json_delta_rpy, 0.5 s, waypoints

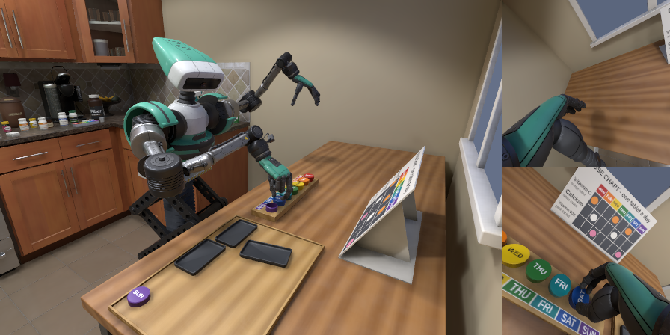R 495 -85 58, 0 0 -100, 99 -14 0, 23, tips 15 28 126, 25 66 126, 7 64 126, -10 40 66, -22 39 59. L 430 421 308, 1 0 -100, -91 -42 -1, 96, tips 15 12 123, 21 -106 124, 4 -106 125, -13 -107 122, -28 -104 102. Base. Camera 776 -893 464, -41 85 -34, 90 43 0

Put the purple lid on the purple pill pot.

{"right": {"position": {"x": -16.1, "y": -69.3, "z": 19.4}, "rotation": {"roll": -0.3, "pitch": 0.2, "yaw": 10.4}, "grip": 0.53, "thumb": {"thumb_x": -0.5, "thumb_y": -14.2, "thumb_z": -1.4}, "index": {"index_x": -1.1, "index_y": 13.0, "index_z": -1.1}, "middle": {"middle_x": -0.6, "middle_y": 15.6, "middle_z": -1.0}, "ring": {"ring_x": 0.0, "ring_y": 0.1, "ring_z": -0.3}, "little": {"little_x": 0.3, "little_y": 0.0, "little_z": 0.0}}, "left": {"position": {"x": -0.1, "y": -0.2, "z": 0.9}}}
